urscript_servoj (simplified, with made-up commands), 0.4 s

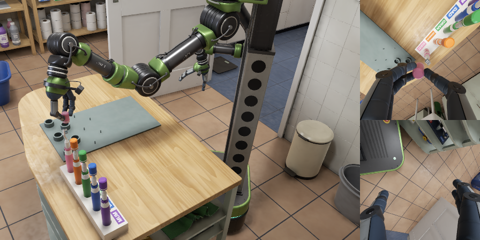R joints 0 -48 138 0 -109 0, 185 -219 760, 37 0 -93, 93 0 37, 126, tips 0 -75 146, 12 74 147, -12 74 147. L joints 40 56 75 -23 -103 -151, 558 669 1101, -3 -8 -100, 16 98 -8, 13, tips 0 15 144, 12 -15 146, -12 -16 146. Torso joints 566. Base. Camera 103 1579 1806, 6 -80 -59, -99 -12 6
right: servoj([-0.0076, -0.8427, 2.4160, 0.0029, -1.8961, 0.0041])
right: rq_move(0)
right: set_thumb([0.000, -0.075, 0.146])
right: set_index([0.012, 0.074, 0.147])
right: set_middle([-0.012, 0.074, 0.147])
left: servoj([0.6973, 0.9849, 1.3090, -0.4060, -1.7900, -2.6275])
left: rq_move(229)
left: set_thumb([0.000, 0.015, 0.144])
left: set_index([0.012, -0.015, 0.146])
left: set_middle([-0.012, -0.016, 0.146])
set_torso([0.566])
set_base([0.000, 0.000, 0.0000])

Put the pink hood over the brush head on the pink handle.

right: servoj([-0.0060, -0.8424, 2.4157, 0.0023, -1.8965, 0.0027])
left: servoj([0.7221, 1.0043, 1.2376, -0.4002, -1.7312, -2.6105])
left: rq_move(254)
left: set_thumb([0.000, 0.001, 0.138])
left: set_index([0.012, -0.001, 0.141])
left: set_middle([-0.012, -0.003, 0.141])
set_base([0.000, 0.000, -0.0002])
